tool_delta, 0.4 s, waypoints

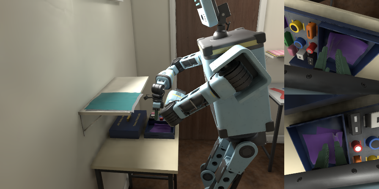R 48 663 1295, -12 99 -6, 16 8 98, 15. L 133 664 1266, -29 92 26, -22 20 -95, 20. Base. Camera 751, -3 35 94, 100 8 0

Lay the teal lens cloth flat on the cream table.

R492496487498502489503 L494575465488504483503 B500500500
